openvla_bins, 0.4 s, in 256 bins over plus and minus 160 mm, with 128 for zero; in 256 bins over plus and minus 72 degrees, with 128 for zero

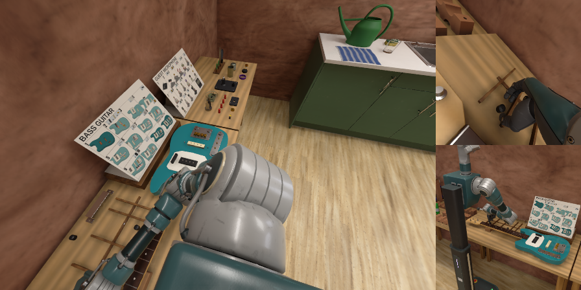R -392 490 542, 0 61 80, -100 0 1, 33, tips 15 23 124, 24 71 125, 6 71 125, -10 40 66, -21 39 60. Base. Head -74 53. Camera 770, 0 -60 -80

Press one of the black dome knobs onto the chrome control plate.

128 138 141 128 128 128 31 128 136 128 128 119 128 128 120 128 128 128 128 128 128 128 128 128 128 128 128
